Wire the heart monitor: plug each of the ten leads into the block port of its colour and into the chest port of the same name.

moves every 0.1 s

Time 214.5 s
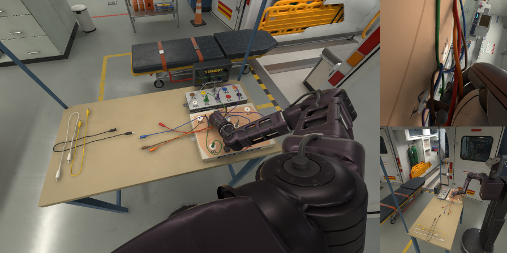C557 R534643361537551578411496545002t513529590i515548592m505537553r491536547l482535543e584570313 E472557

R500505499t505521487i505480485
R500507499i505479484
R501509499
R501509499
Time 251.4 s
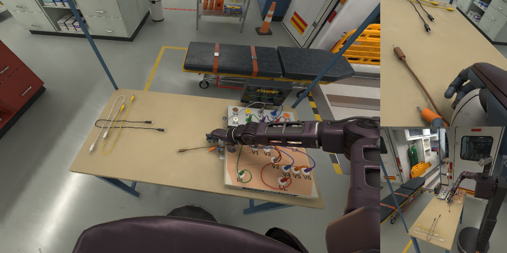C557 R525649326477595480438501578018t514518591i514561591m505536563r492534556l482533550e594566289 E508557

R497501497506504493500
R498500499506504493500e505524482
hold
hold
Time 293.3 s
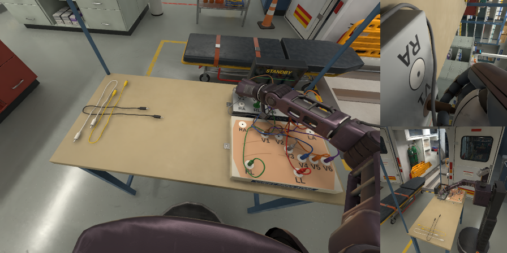C557 R558617378520567571405496531002t512528590i516547592m505538554r492535547l482535543e598570283 E508557

R499496499481500505500t503493502i499510499m500498507r500499505l501498505e496476515
R497486494487500504500t502491501i498512499m500499506r500499504l500499505e501479507
R495473489t501490501i498511500m500499505r500500503e508478499
R495457486498500499500t500496500i499505500m500500504r500500503l500500502
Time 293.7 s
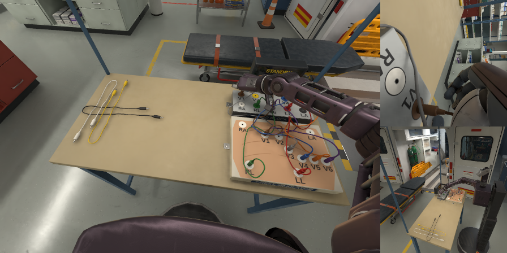C557 R557611375517578560405496532016t514519591i514560591m505536561r492534553l482533549e598561285 E508557

R496446487i500501500m500500502r500500502
R498440492499499498500t500501500r500500502l500500501
R499446497499499498500l500500501
R500460499499499498500i500499501
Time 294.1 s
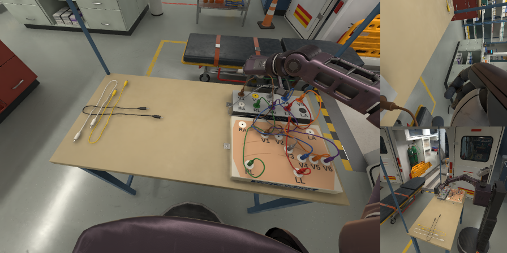C557 R557590373519578559405499531016t514520591i514560591m505536562r492534555l482533550e602551283 E508557

R499474500
R499487499i500499500
hold
hold
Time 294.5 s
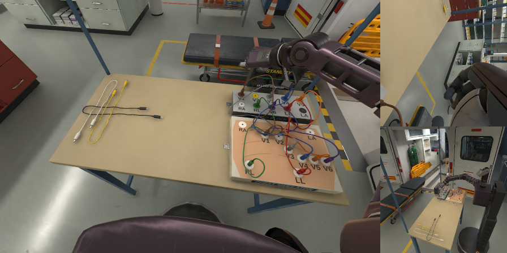C557 R557585373519578559405500531015t514520591i514559591m505536562r492534555l482533550e602548283 E508557

hold
E498500
E485500
E460500
E426500
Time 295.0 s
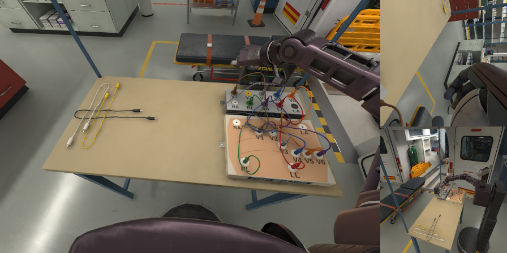C557 R545585377514578561403500523015t514520591i514559591m505536562r492534555l482533550e597548292 E503557

E394500
E367500
E350500
E345500
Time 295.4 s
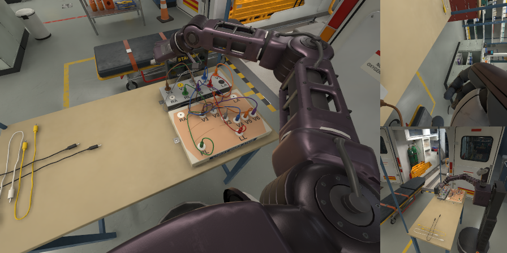C557 R464585379480578559405500468015t514520591i514559591m505536562r492534555l482533550e554548334 E471557

E351500
E368500
E394500
R500499499 E428500
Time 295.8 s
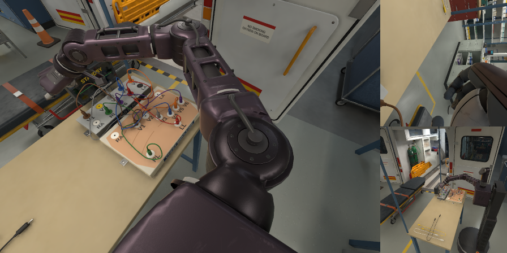C557 R395585339452578540435500424015t514520591i514559591m505536562r492534555l482533550e495548347 E440557

hold
hold
hold
hold
hold
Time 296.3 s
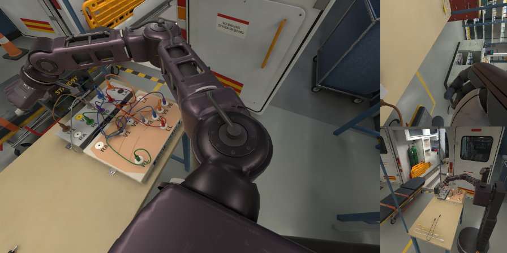C557 R386585329449578536443500418015t514520591i514559591m505536562r492534555l482533550e485548346 E435557

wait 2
B500502503
B500507511
B501515524
R499499496501500500500 B501524537
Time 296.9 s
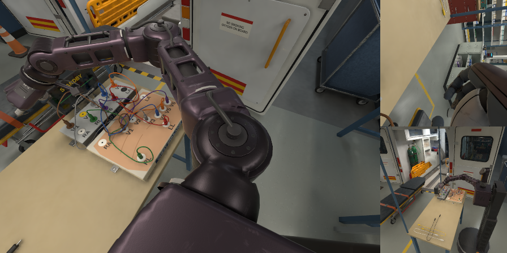C557 R386585328449578535443499418015t514520591i514559591m505536562r492534555l482533550e484548345 E435557

B502531549
B501538558
B501542566
B501547573
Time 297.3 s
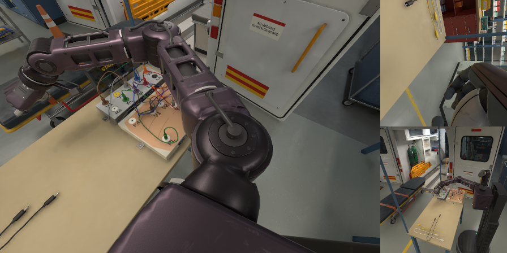C557 R386585328449578536443500418015t514520591i514559591m505536562r492534555l482533550e485548345 E435557

B501549577
B500550578
B500550580
R502499499 B500550578
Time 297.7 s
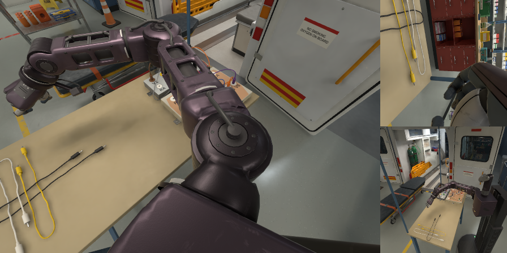C557 R386585328449578536443500418015t514520591i514559591m505536562r492534555l482533550e485548345 E435557

B501546573
B501543567
B501537558
B501530547
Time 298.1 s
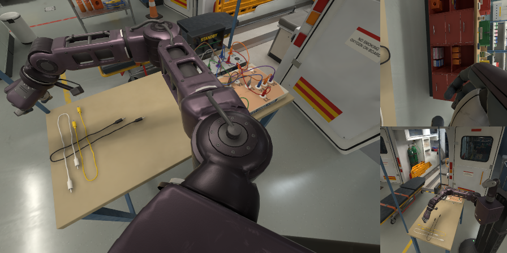C557 R386585329449578536443500418015t514520591i514559591m505536562r492534555l482533550e486548346 E435557

B501522536
B501515524
B501508512
hold
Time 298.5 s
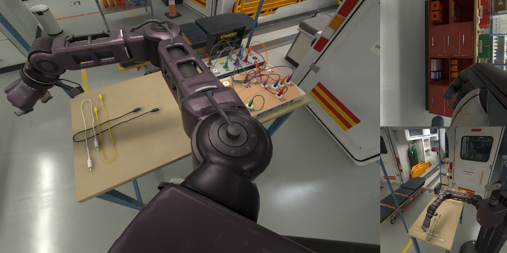C557 R386585329449578536443500418015t514520591i514559591m505536562r492534555l482533550e485548346 E435557

hold
hold
hold
hold
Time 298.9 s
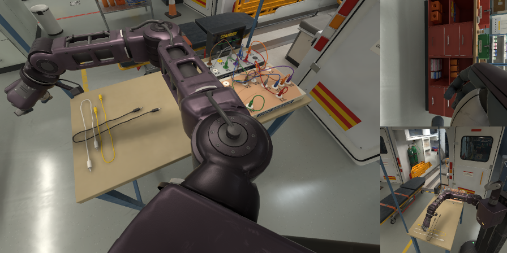C557 R386585329449578536443500418015t514520591i514559591m505536562r492534555l482533550e485548346 E435557

R500499498
R499499501501500501500
R496497503503500503500
R492495505506501506500
